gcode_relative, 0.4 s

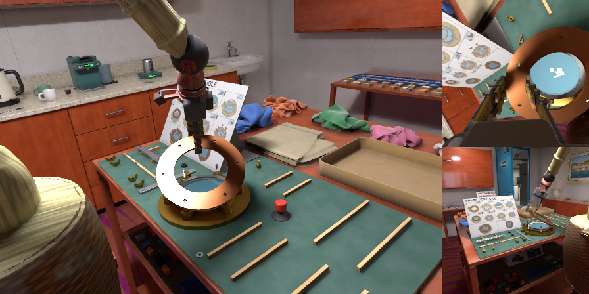R 515 96 173, 22 41 -89, -44 -77 -46, 45. Base. Camera 109 -585 487, 53 75 -40, 79 -61 -8

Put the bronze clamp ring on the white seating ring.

G91 G1 X9.5 Y17.2 Z-56.9 A-11.9 B6.8 C-0.7 S35.5
